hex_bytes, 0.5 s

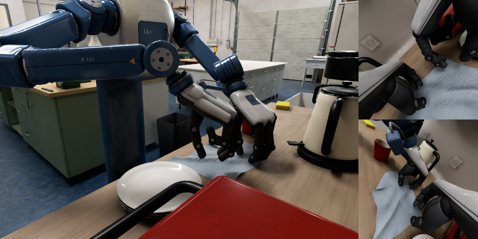R 90 277 540, 2 100 0, 100 -2 -5, 31, tips 21 40 177, 34 92 178, 9 93 178, -14 58 94, -30 56 85. L 214 323 619, 1 100 -1, -54 1 84, 34, tips 21 -39 176, 33 -94 178, 9 -94 177, -14 -57 93, -30 -55 84. Camera 344, 0 32 95, 100 0 0

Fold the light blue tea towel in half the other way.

791952A0E82C8037FCC638008008008008008008008008008008008008008008007FC7F98068008007FFD527FF7F57FB8018187FD80081A7FA8027FA7AF8067EB7BA
